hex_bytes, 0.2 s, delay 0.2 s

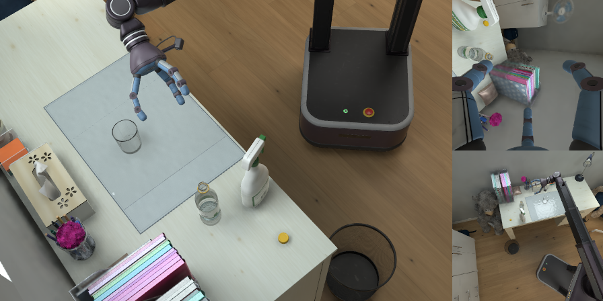R -227 1082 750, 44 46 -77, -24 -77 -60, 126, tips 0 -71 147, 62 36 147, -61 36 146. Camera 2296, -7 87 49, 100 8 0

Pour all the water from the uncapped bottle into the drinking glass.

7827258848217EE8021C9800800800800800800800800800
